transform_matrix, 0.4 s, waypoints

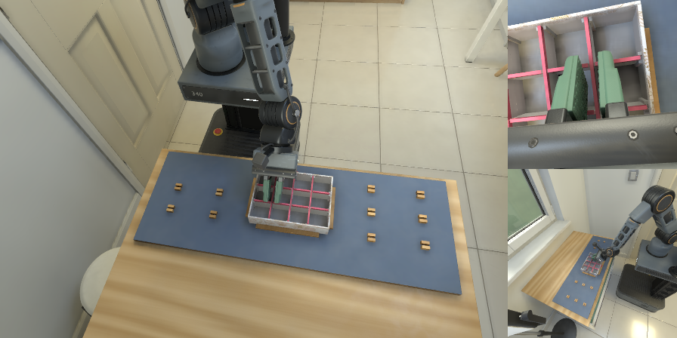R 496 254 51, 73 3 -68, 5 -100 0, 14. Base. Camera 809 346 684, -50 -20 -84, -23 97 -9
matrix: 0.677 0.045 0.734 0.496 0.030 -0.999 0.034 0.254 0.735 -0.001 -0.678 0.051; gripper: 0.014
base: 0.000 0.000 0.000

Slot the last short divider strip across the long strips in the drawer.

matrix: 0.668 0.037 0.743 0.494 0.026 -0.999 0.026 0.258 0.743 0.002 -0.669 0.111; gripper: 0.063
